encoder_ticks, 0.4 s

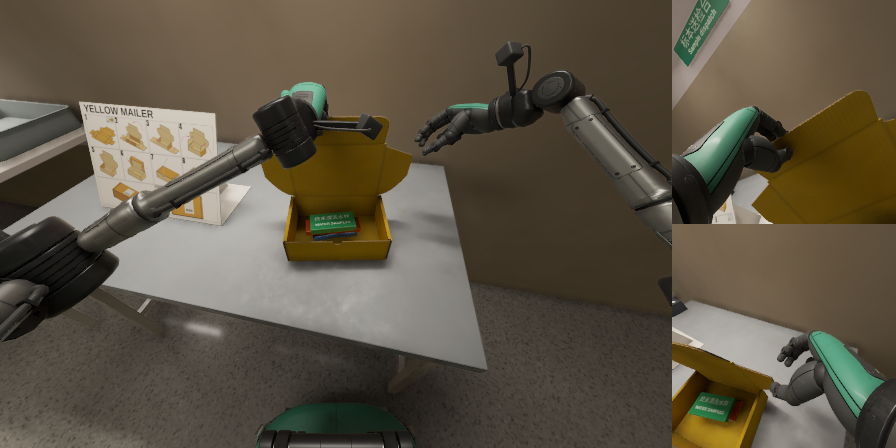R joints 66 48 -37 83 84 -63 33, 643 -207 1014, -2 67 -75, 100 0 -2, 34, tips 15 22 125, 23 71 125, 6 71 125, -10 40 67, -22 39 59. L joints 74 31 -61 113 4 -78 67, 617 34 1066, 64 -5 -76, -76 0 -65, 0, tips 15 -41 123, 24 -53 126, 4 -53 125, -10 -40 58, -21 -39 53. Torso joints 219. Base. Head 0 38. Camera 152 0 1268, 68 0 -73, 0 -100 0
2799,2595,1622,2991,3000,1331,2427,34,15,22,125,23,71,125,6,71,125,-10,40,67,-22,39,59,2885,2397,1349,3333,2092,1162,2809,0,15,-41,123,24,-53,126,4,-53,125,-10,-40,58,-21,-39,53,219,0,0,2048,2048,2481

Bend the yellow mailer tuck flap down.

2801,2590,1620,2984,2999,1331,2425,34,15,23,124,23,71,125,6,72,125,-11,40,66,-21,39,59,2788,2448,1256,3388,1757,1225,2970,0,18,-65,112,19,-37,119,5,-39,117,-10,-41,56,-21,-40,51,219,0,0,2048,2048,2481
